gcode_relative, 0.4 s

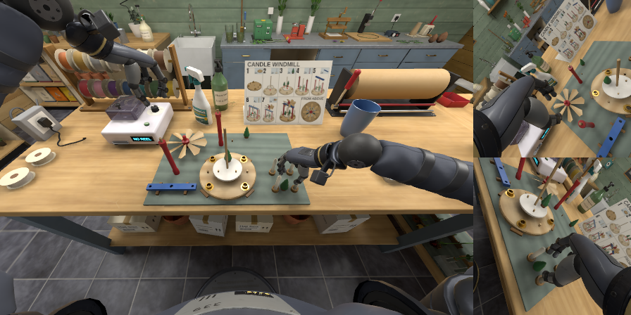R 419 -194 92, 1 0 -100, 80 60 0, 38, tips 15 20 125, 24 74 126, 7 73 125, -10 40 66, -21 39 59. L 549 202 310, 0 0 -100, -86 50 0, 38, tips 15 -20 125, 24 -73 125, 6 -73 125, -10 -40 66, -21 -39 60. Base. Head -3 49. Camera 128 -4 524, 66 -3 -75, -5 -100 0

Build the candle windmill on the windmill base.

T1 G91 G1 X1.2 Y1.2 Z-24.7 A0.0 B0.2 C0.0 S25.9
T1 M100 (thumb) -0.1 5.9 0.0
T1 M100 (index) 0.0 -8.2 0.1
T1 M100 (middle) 0.0 -5.1 0.0
T2 G91 G1 X0.0 Y0.0 Z0.0 A0.0 B0.0 C0.0 S37.8
